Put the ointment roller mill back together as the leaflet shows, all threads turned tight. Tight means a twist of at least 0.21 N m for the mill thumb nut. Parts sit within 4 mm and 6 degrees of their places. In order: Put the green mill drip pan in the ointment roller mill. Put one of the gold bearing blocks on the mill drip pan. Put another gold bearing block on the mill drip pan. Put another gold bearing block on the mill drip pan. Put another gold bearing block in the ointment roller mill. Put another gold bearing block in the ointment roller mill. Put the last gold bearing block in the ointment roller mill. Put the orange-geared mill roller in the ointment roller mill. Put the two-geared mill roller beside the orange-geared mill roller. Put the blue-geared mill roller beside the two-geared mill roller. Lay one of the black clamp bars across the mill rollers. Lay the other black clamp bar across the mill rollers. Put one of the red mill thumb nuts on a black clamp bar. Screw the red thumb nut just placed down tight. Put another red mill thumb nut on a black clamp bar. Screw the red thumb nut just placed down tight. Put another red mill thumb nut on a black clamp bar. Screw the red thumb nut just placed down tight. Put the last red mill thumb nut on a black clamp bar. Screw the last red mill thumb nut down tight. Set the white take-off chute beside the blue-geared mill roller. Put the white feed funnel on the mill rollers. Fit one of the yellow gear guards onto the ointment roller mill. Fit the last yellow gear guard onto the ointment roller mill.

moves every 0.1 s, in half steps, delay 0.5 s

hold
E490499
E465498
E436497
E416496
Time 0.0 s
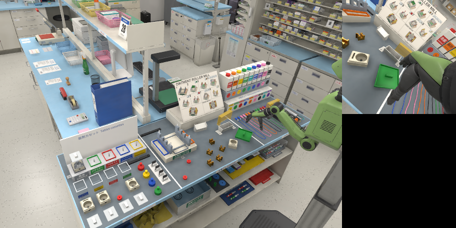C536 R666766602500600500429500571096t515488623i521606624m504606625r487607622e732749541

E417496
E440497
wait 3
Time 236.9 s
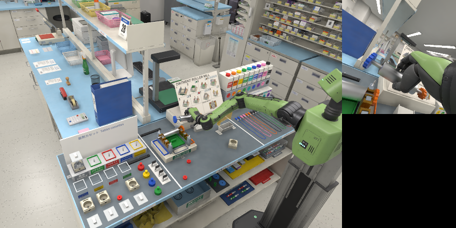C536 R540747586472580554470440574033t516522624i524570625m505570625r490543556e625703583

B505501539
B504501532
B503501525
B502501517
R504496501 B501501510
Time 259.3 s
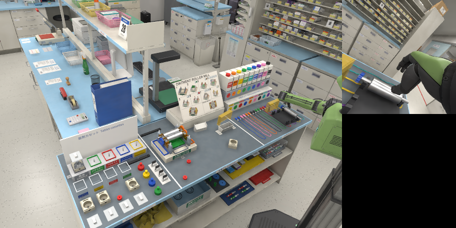C536 R771773683540590515581458541052t515513625i523581625m506581625r490540566e770724603

R511540505498498508500
R507528503
R504514502
R502504501
R500500500500500500500
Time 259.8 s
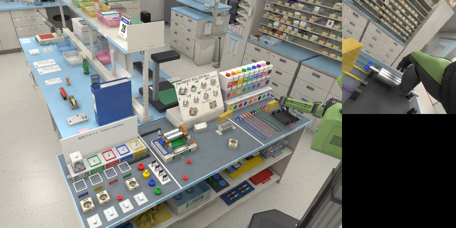C536 R772786683533593517582463544052t515513625i523581625m506581625r490540566e769728600

Rt500505500i500496500m500496500
Rt500506500i500495500
Rm500495500
Rt500505500i500495500m500496500
Rt500504500i500495500m500496500
Rt500504500i500495500m500496500
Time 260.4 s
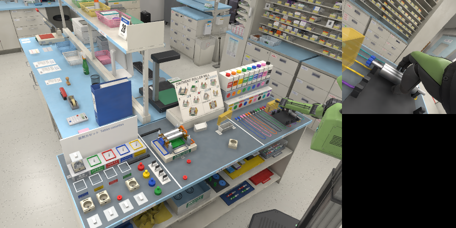C536 R774791684530594516583466545052t515513625i523581625m506581625r490540566e767730600

Rt500499500i500495500m500496501
Ri500501500m500499501
Rt501516496i499493498m500494498r500500499
Rt503533490i498485496m499487495r500500497
Rt505543482i498478493m499480491
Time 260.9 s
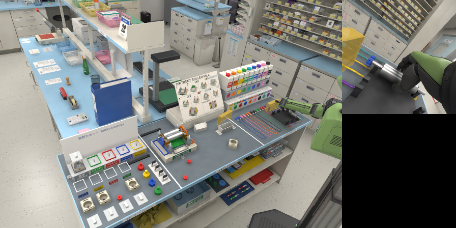C536 R774791684530594516583466545039t515520625i523573625m506574625r490540566e767730600

Rr500500497
Rt505541483i498477493m499480492r500500497
hold
Rr500500497
R500496500r500501497
R500490500501500498500
R500480500502500496500
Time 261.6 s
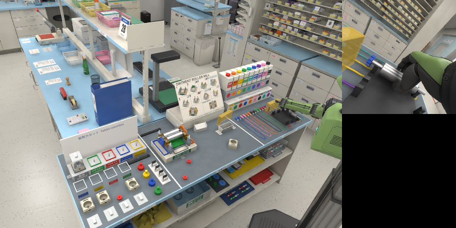C536 R774791684530594516583466545033t515523624i524571625m506571625r490540561e767730600

R498466499501502494500t504542482i498478493r500501498
R498452499502504492500
R496438500502504490500
R496434498501504489500r500501499
R504438495503502488500
R510448494509498486500
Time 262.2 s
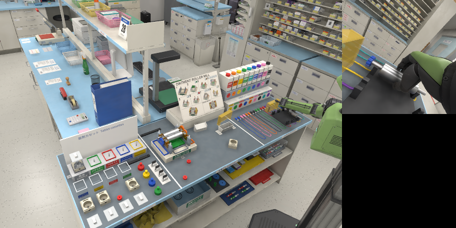C536 R774788684532593516582464545033t515523624i524571625m506571625r490542558e768729600

R514450489511494485500
R513450486512492484500
R511450485512494484500
R509450485512494484500
R506452483513494482500
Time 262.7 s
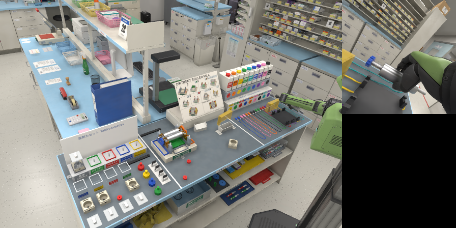C536 R775775684541589518579455542033t515523624i524570625m506571625r490543556e771724602

R506452483511492481500
R504456482510492483500
R505456485510492483500
R504458486510494483500
R503456488511494481500
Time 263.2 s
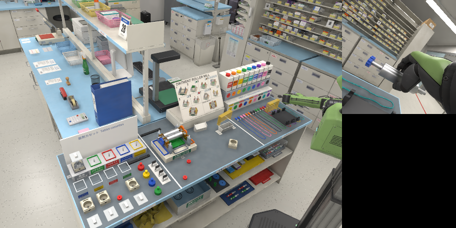C536 R778762681553579531568439541033t515523624i524570625m506571625r490543556e780716602

R501456489511494481500
R499456493510494483500
R498460495509496485500
R497466496508496488500
R497480496505498494500
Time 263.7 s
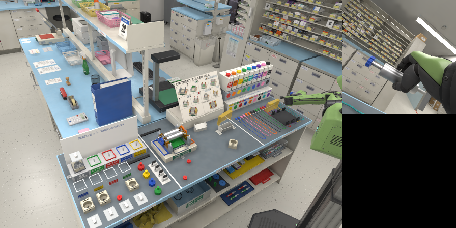C536 R780750678563564543552424538033t515522624i524570625m506571625r490543556e786703604

hold
hold
R499496497
hold
hold
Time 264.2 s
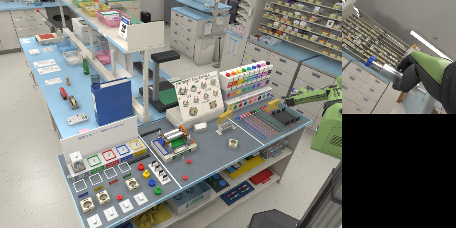C536 R780741677568553551541415533033t515522624i524570625m506571625r490543556e785696606

Rt505543481m500482493
R497496496
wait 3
B500500502
B501500507
B503500514
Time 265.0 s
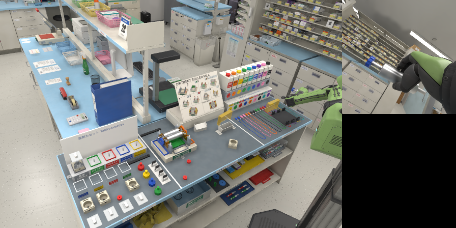C536 R781741677568553550541415533033t515522624i524570625m507571625r490543556e785696607

B504500522
B505500530
R495494497 B506500538
B508500544
B509500550
R495496497 B509500556
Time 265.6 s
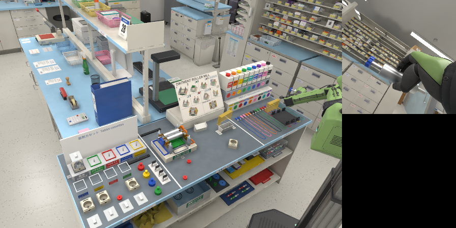C536 R773741679566553553540415534033t514522624i524570625m507571625r490543556e780696609

Rt506543481 B510501562
B512501567
B513501570
B513501574
R497496497 B513501579
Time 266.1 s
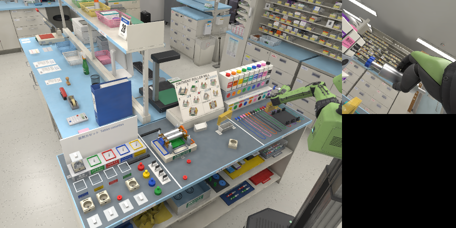C536 R736741685557553563534415541033t515522624i524570625m507571625r490543556e756695617

R499494496500498500500 B514501582
B514501583
B515501585
B515501585
B515501585
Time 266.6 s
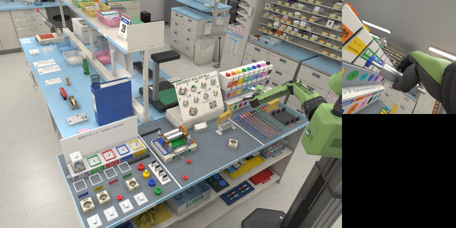C536 R685741682540553575523415548033t515522624i524570625m507571625r490543556e724695620

B514501585
R501496496 B514501583
B514501581
B514501578
B513501575
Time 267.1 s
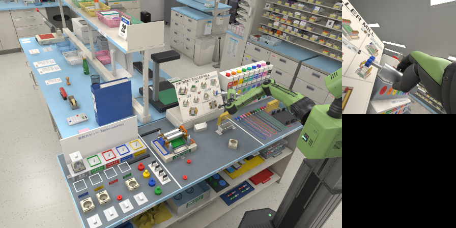C536 R614741656512553584505415553033t515522624i524570625m507571625r490543556e668695610

B512501571
B511501567
B511501561
B510501555
R502498498t507543481i497478493m499482494 B508501549
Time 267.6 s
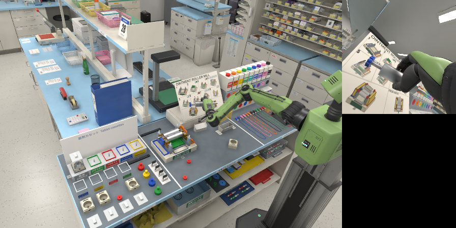C536 R564741616487553584489415552033t515522624i524570625m507571625r490543556e629695588

B507501543
B506501536
R504496501 B505501529
B504501522
B503501514
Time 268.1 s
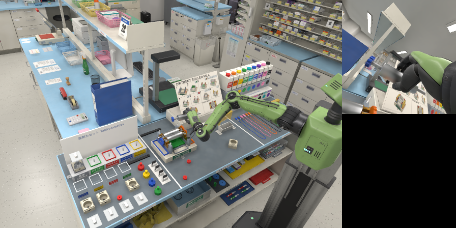C536 R537741581470553579479415549033t515522624i524570625m507571625r490543556e608695569

R502498501500502500500 B501501506
hold
hold
Rt503544481m499484494
hold
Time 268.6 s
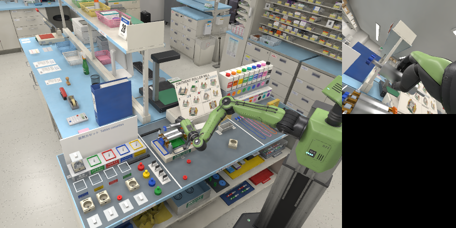C536 R525741559461553575473415546033t518522625i524570625m507570625r490543556e596695553

hold
hold
hold
R502498499 B500500500
R502510499500500500500e500514500
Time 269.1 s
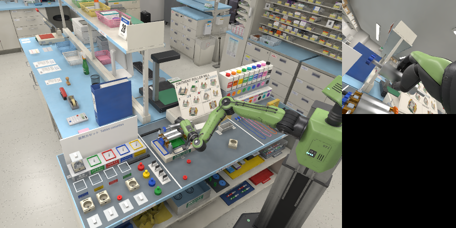C536 R525741559461553575474415546033t517522625i524570625m507570625r490543556e596695553

R503526497e500530500
R501534496e498538499
R501526498e498532499
R501510498e498518499
Re500506500
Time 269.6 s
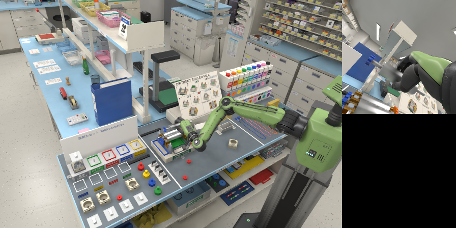C536 R525742559461553575473415546033t516522625i524570625m507570625r490543556e596696553

hold
hold
hold
R503508503500498500500
R505520510498496499500
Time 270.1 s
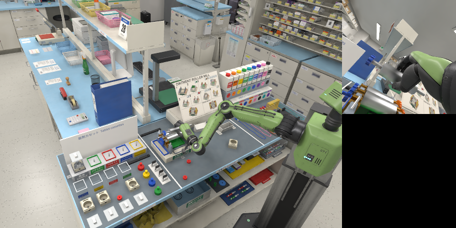C536 R525748559462553575473415546033t516522625i524570625m507570625r490543556e596702553

R507534512495494496500
R505542510491492495500t503544481i497479493
R503546505487490494500
R502546501487492494500
R502536499489494495500
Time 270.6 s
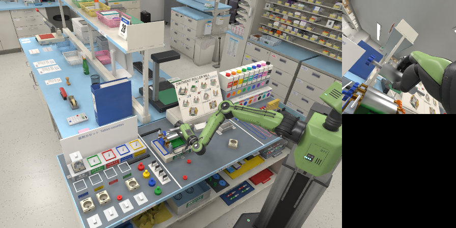C536 R526750560461554574472416546033t516522625i524570625m507570625r490543556e596702553

R503526497491496495500
R503512497
hold
hold
hold
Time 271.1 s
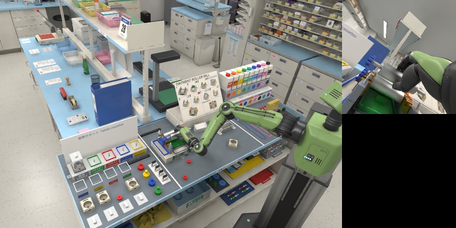C536 R526762562459563566465422552033t515522624i523570625m507570625r490543556e599706555

hold
R501498498
hold
R502500499
R503500497e498504499
R501502496e498506499
R501502496e498506499
R501502498e500506500
R502504499e500506500
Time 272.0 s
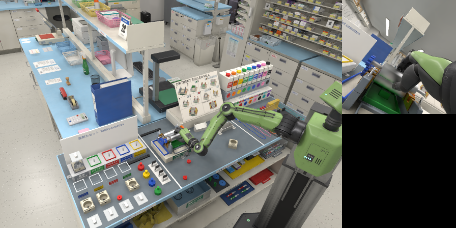C536 R526765562459565564463424554033t515522624i523570625m507570625r490543556e600707556

R502506499e500508500
R501506496e500510500
R501506496e500510500
R501506496e500510500
R502506499e500510500
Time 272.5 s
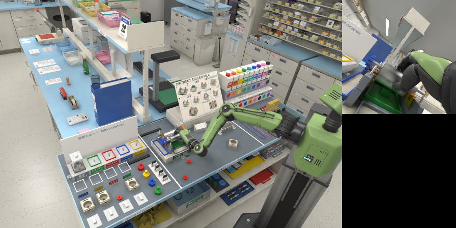C536 R526766562459565564463424554033t515522624i523570625m507570625r490543556e600708556

R502506499e498508499
R501506498e498510499
R501508496e498510499
R501508496e500512500
R501506496e500510500
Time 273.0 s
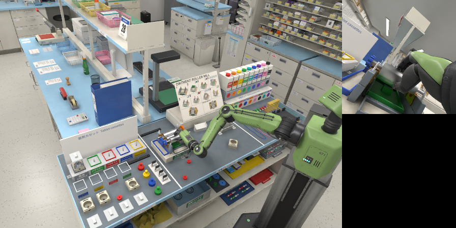C536 R526769562459565564463424554033t515522624i523570625m507570625r490543556e600711555

R502506499e500508500
R502506499e500508500
R502506499e500508500
R501504498e500508500
R501502496e500506500
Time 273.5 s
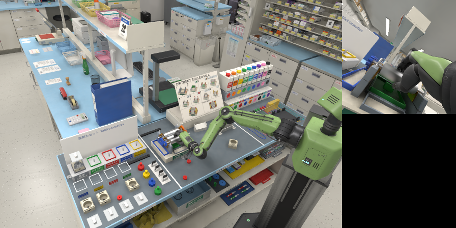C536 R526771562459565564463424554033t515522624i523570625m507570625r490543556e600714555

R501502496e500506500
Re500506500
R501500498
hold
hold
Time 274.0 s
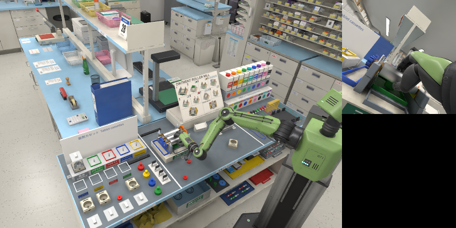C536 R526773562459565564463424554033t515522624i523570625m507570625r490543556e600716555

R502498499
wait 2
R501500498t503538485i499482495m499485495
Rt501517496i499492498m500494498
Rt500499500i500501500m500501500
R501500498t500498500i499502500m500502500
Rt500497500i500503500m500503500
